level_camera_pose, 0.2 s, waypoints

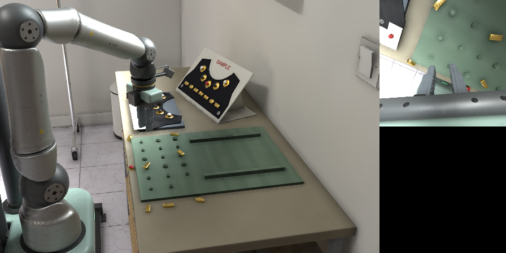R -128 591 1166, 0 100 1, 68 0 -73, 24. Camera 671, 0 45 89, 100 0 0
R468648542500600501568500427024

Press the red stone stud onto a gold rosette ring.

R463648526500600500541500409024
